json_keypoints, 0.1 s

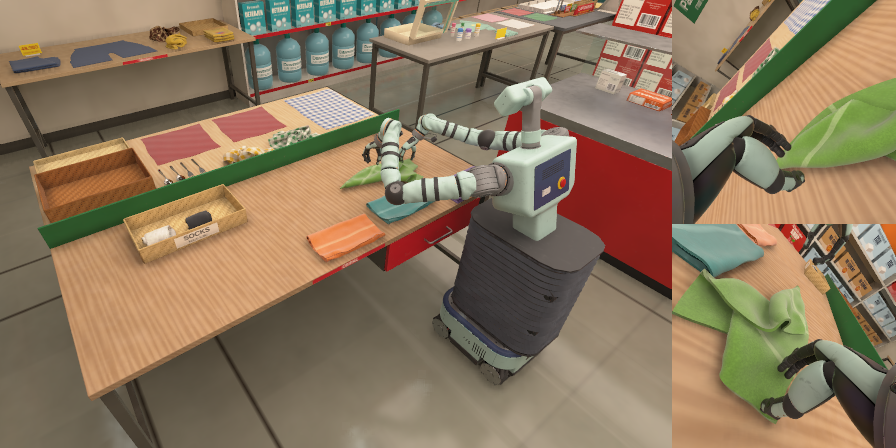R 668 57 775, 0 0 -100, 27 96 0, 40, tips 13 13 105, 18 66 106, 3 66 105. L 615 326 883, -10 -3 -100, -95 -30 10, 30, tips 13 -18 104, 17 -61 105, 3 -61 105. Base. Camera -550 1367 1814, 62 -45 -64, -58 -81 0
{"right": {"points": [668.4, 56.7, 894.5, 660.1, 27.4, 774.6, 676.2, 85.6, 774.5], "thumb": [13.0, 12.8, 104.9], "index": [18.1, 65.8, 105.7], "middle": [3.2, 65.8, 104.9]}, "left": {"points": [626.9, 329.9, 1002.2, 591.5, 319.0, 885.3, 639.4, 334.0, 880.2], "thumb": [12.6, -17.9, 104.3], "index": [17.4, -61.0, 105.1], "middle": [3.3, -61.0, 104.9]}, "base": [0.0, 0.0, 0.000]}

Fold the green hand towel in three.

{"right": {"points": [668.8, 57.1, 888.2, 660.5, 27.5, 768.3, 676.7, 86.1, 768.2], "thumb": [12.5, 12.8, 104.8], "index": [18.5, 65.7, 105.6], "middle": [2.7, 65.5, 104.7]}, "left": {"points": [626.9, 329.9, 1002.0, 591.6, 319.1, 885.1, 639.4, 334.1, 880.1], "thumb": [13.1, -17.5, 104.3], "index": [17.8, -61.2, 105.0]}, "base": [0.0, 0.1, 0.000]}
